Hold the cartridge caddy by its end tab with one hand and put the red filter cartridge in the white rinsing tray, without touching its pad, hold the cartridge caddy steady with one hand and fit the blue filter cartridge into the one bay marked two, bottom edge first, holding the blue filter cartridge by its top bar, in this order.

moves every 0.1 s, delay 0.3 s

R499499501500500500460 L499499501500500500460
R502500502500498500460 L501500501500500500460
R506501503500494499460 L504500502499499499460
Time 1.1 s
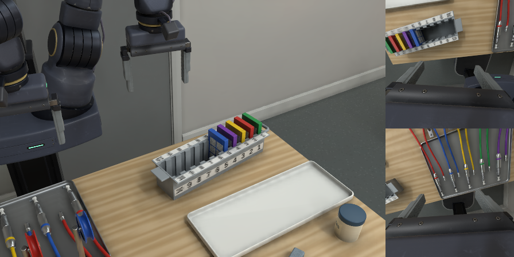C536 R426613396500600500405500469110e359535433 L482608443500600500405500469110e450528511

R511503505499489498460 L507501503499498499460
R516504507499485497500 L509502504499498499460
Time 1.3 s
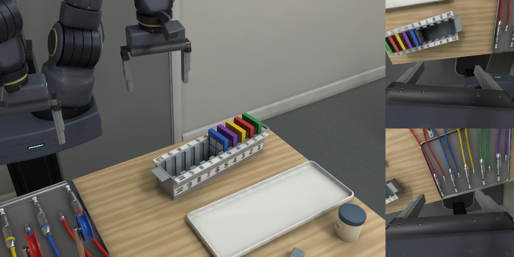C536 R426613396500600500405500469110e359535433 L482608443500600500405500469109e450528511

R520505509499483497500 L512503505499498499460
R521506509499482497500 L515503505498498499460
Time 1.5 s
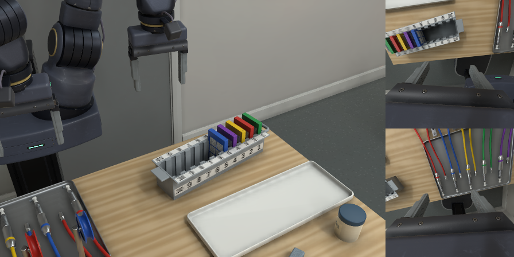C536 R428614397501600500407501464085e360536433 L483609444500600499405500468080e450528511

R521505509499482497500 L517503506498497499500
R521506509499482497500 L519504507498497499500
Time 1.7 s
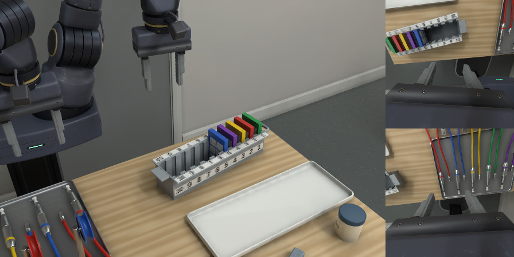C536 R432615399503600499412502453066e361536432 L486609444501600499406500467052e450528511

R521505509499482497500 L520505507498496499500
R521505509499481497500 L521505507497496498500
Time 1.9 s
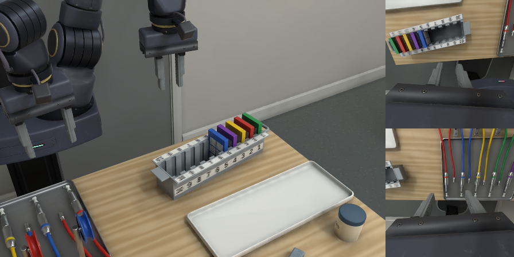C536 R437616400505600499419503441066e364538432 L490610445501600497406500465023e450528511

R521505510499481496500 L522504507497496498500
R521506509499482496500 L521504507498496498500
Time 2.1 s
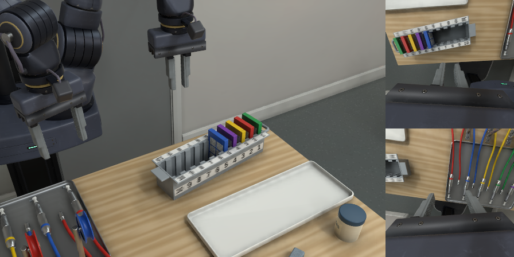C536 R441618402507600499428504431066e366539431 L494611447502600496407500463019e450528510

R521506509499482497500 L521504507498497498500
R521505509499482497500 L521505507497497498500
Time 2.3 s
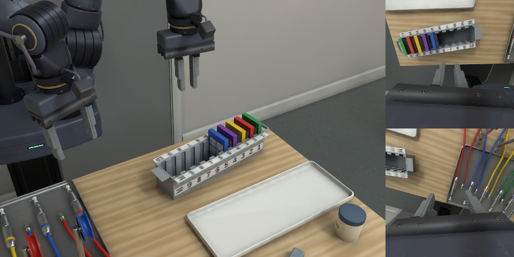C536 R446619404509600500439505421066e369541430 L499613448503600494408501460019e450528509

R521505510499482497500 L521505507497496499500
R520505510499482497500 L520504507498496499500
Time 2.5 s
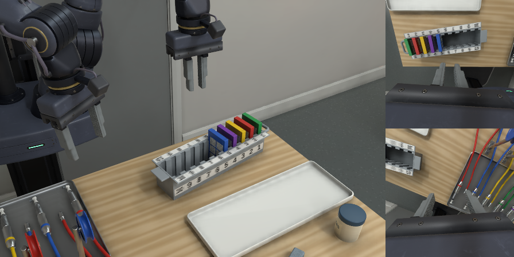C536 R451621406512599501450506413066e371543429 L504614449505600493409501457019e451528508

R519505509499482497500 L520505506498496498500
R518505508499482497500 L520507507497495498500
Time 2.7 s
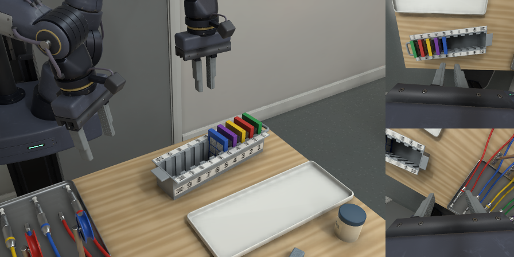C536 R456622408513599502463506407066e374546428 L509615451506599491411501455019e452528507

R517506508499481497500 L520508506496495498500
R514506507499482497500 L519510507497495498500
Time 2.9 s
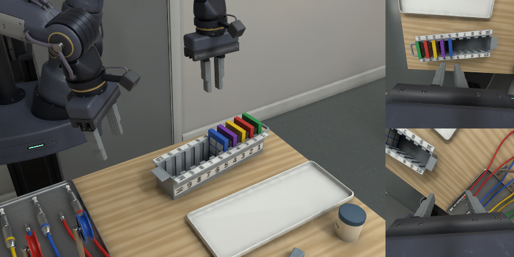C536 R461623410515599503476506403066e377548428 L513616452507599489412501453019e453528505

R512506506500482496500 L517512506497496498500
R511506505500482496500 L516513506498496498500
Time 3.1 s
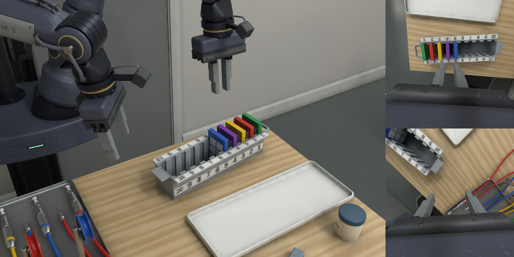C536 R465624411516599504490506401066e379551427 L518618454508599487414501449019e454529504

R514510507499482497500 L515515505498497498500
R518516509499482497500 L513516504498497499500
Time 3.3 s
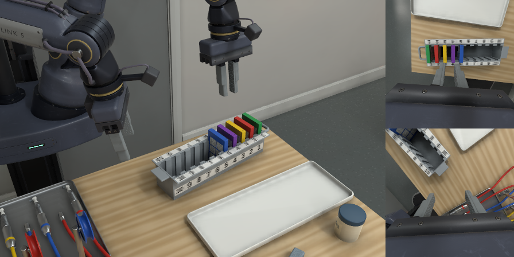C536 R468626413517598506504506400066e382553426 L522621455510598485416501446019e456529502

R519520510499481497500 L510516504498497499500
R516521508499482497500 L508515503498497499500
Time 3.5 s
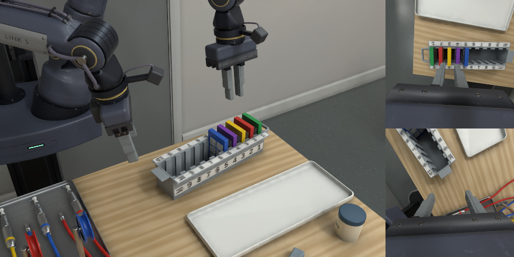C536 R471628414519598509518505402066e383556425 L526624456511598484417501444019e458530500

R512520507499483497500 L505512502498498499500
R510519505499483497500 L504510502499498499500
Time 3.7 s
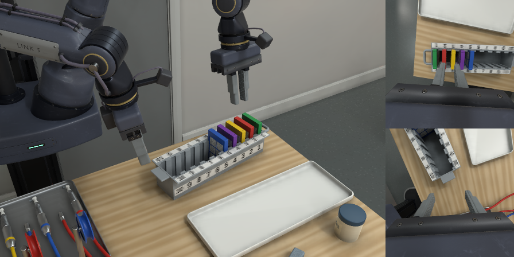C536 R475632416520597511531504405066e387560424 L529628457512598483418500442019e460531498

R507516504499486497500 L503508502499498499500
R504511503499490497500 L501506502499499499500
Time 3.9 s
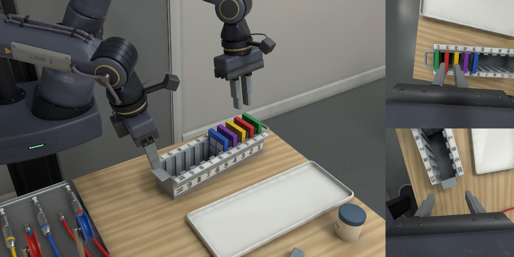C536 R479636417520597513544503410066e390565424 L531631457513597482420500441019e462532496

R501505502500494498500 L500503501
R499502501
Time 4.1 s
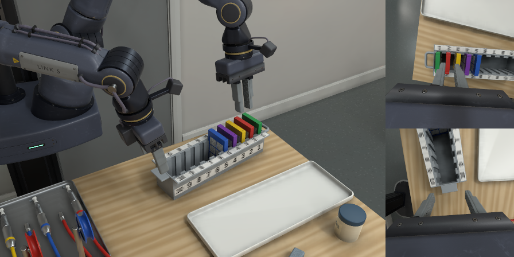C536 R481641418520597515555501417066e392569423 L532633457514597481420500440019e463532495

hold
R499499501
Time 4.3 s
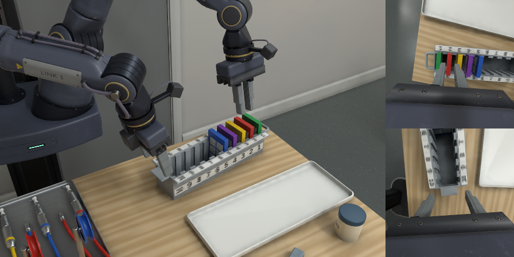C536 R482643419521597515560500420066e393571423 L532635457515597481421500439019e464533495

hold
hold
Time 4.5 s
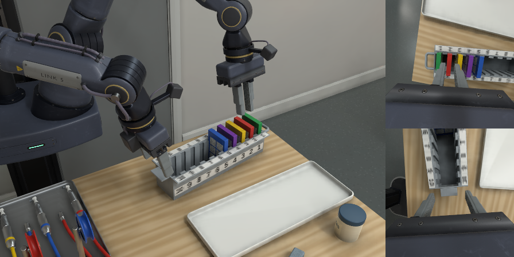C536 R482643419521596516561500421066e393572422 L532635457515597481421500439019e464533494

L498498501
R498498501
L497498501
hold
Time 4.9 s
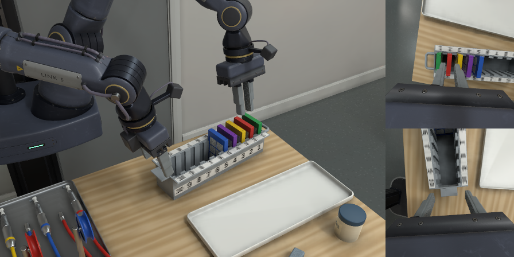C536 R482643419521596516561500421066e393572422 L532635457515597481421500439019e464533494

hold
R498501501 L499500501
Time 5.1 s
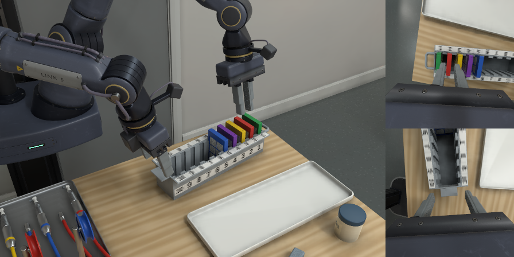C536 R482643419521596516561500421066e393572422 L532635457515597481421500439019e464533495

R499508502 L500504501
R500515503 L500508501
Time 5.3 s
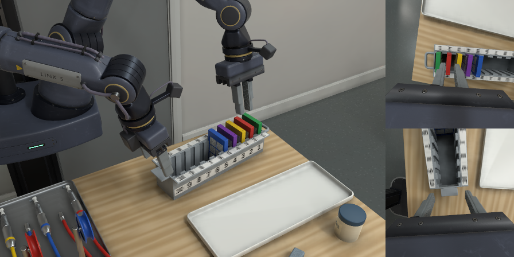C536 R482643419521596516561500421066e393571422 L532635457515597481421500439019e464532495

R499518503 L500511501
R499516502 L500511501
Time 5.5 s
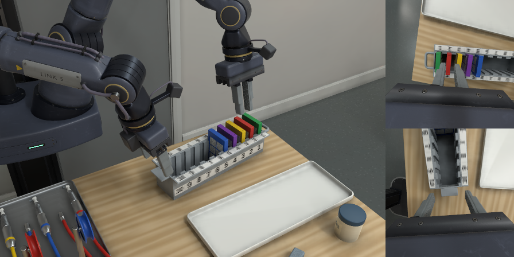C536 R482643419521596516561500421066e393571422 L532635458515597481421500439019e464532495

R499513500 L500509501
R499512501499500500460 L499508501
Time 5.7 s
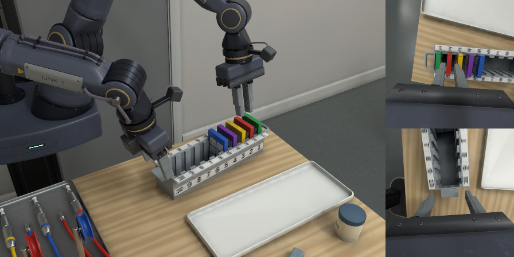C536 R482646420521596516561500421066e394573422 L532637458515597481421500439019e465533494

R498507501500500500460 L499508501
R498502501500500500460 L499508501
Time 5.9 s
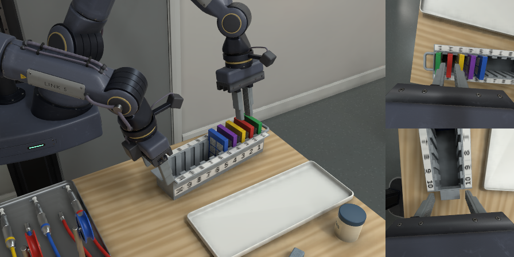C536 R482650420521596516561500421066e394574422 L532639458515597481421500439019e466534493

R499499500 L498508500
R499498501500500500460 L498507500
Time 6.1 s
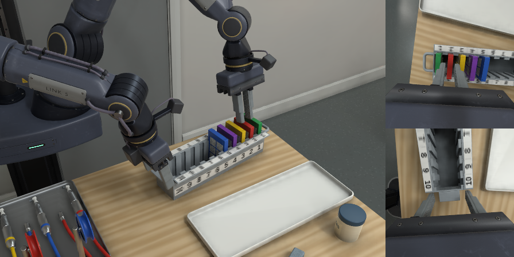C536 R482653420521597516561500421066e395575422 L533641458515597481421500439019e467534492

R499498501500500500460
R499498501500500500490 L499500501
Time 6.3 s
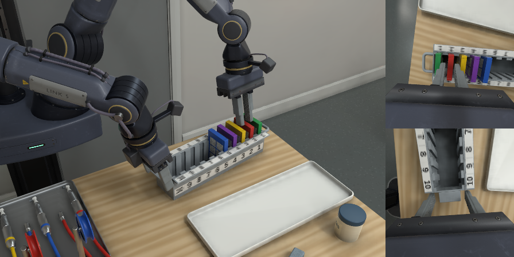C536 R482654420521597516561500421057e395575422 L533643458515597481421500439019e469535492

R499499501500500500490
R499499501500500500490 L499499501500500500481
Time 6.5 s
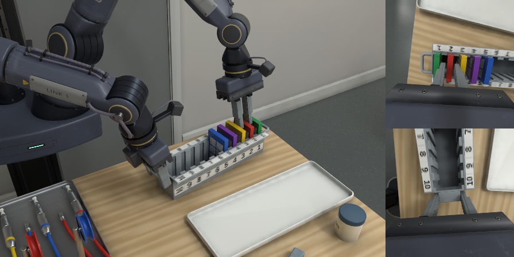C536 R482654420521597516561500421044e395576422 L532645458515597481421500439019e469536491

hold
hold
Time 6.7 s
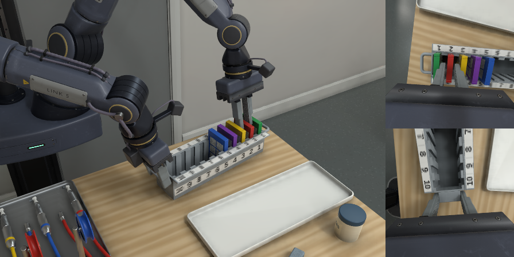C536 R482654420521597516561500421044e395575422 L532646458515597481421500439019e470536491

hold
hold
hold
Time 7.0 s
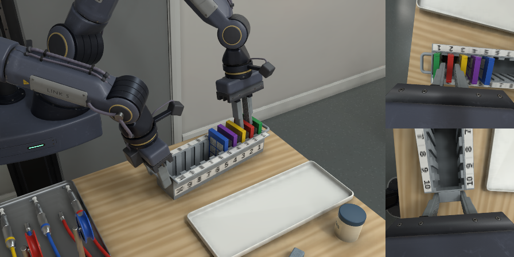C536 R482654420521597516561500421044e395576422 L533646458515597481421500439019e470536491

hold
hold
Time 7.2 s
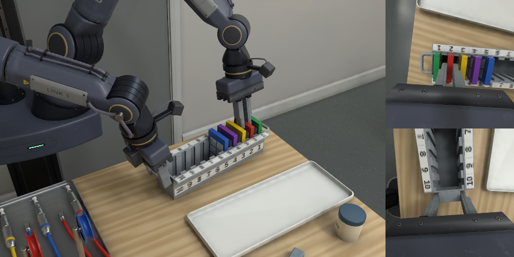C536 R482654420521597516561500421044e395576422 L533646458515597481421500439011e470536491

L498493500
L498486500
L499476501
L499469501
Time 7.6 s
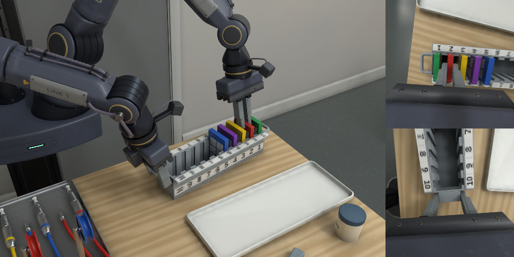C536 R482654420521597516561500421044e395576422 L533646458515597481421500439011e470536491

L499463500
L499459499
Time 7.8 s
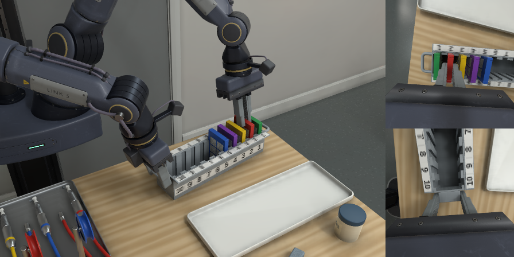C536 R482654420521597516561500421044e395576422 L532643458515597481421500439011e468535492

L503459490
L508464480
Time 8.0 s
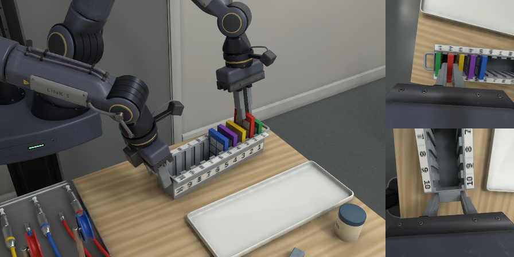C536 R482654420521597516561500421044e395576422 L532637458515597481421500439011e465533494

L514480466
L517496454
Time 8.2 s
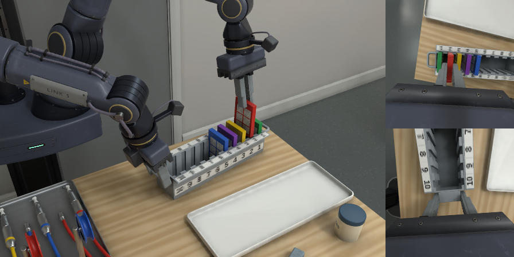C536 R482654420521597516561500421044e395576422 L533628458515597481421500439011e462531497

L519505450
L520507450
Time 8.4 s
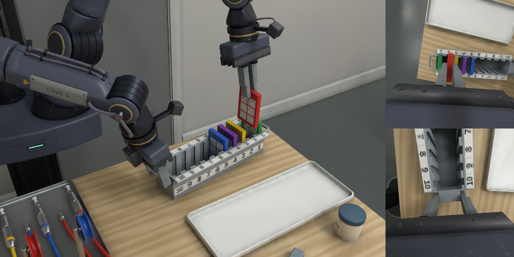C536 R482654420521597516561500421044e395576422 L534620454515597481421500439011e461531497

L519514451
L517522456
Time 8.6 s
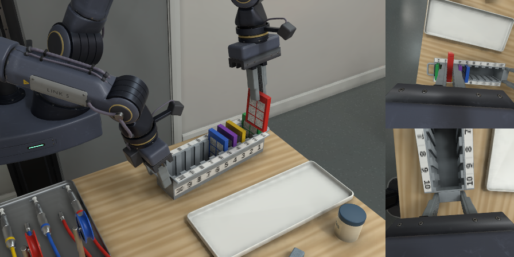C536 R482654420521597516561500421044e395576422 L538619444514597481421500439011e466534490

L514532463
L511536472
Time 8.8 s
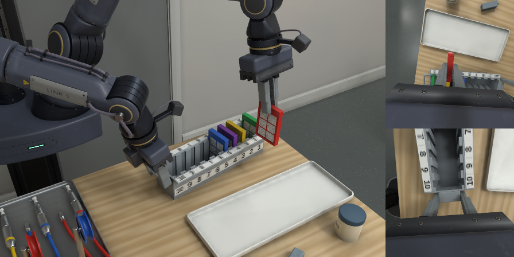C536 R482654420521597516561500421044e395576422 L543621433514597481421500439011e471538483

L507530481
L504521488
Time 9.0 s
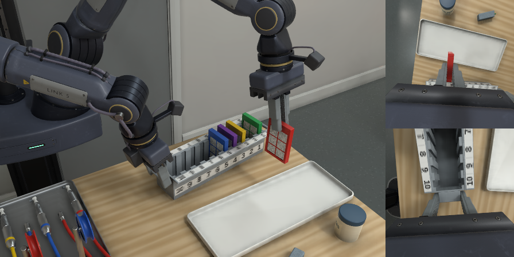C536 R482654420521597516561500421044e395575422 L547626423514597481421500439011e476543475

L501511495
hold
